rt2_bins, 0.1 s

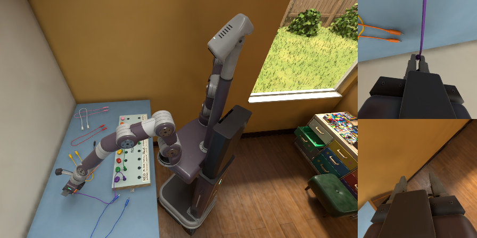R 234 -516 260, 26 -48 -84, -95 -28 -13, 60. L 354 651 111, 33 57 -75, -60 74 30, 11. Base. Camera -296 585 1043, 44 -56 -70, -76 -65 5

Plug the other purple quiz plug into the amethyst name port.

0 128 128 128 128 128 128 91 133 112 138 129 147 109 255 128 128 128
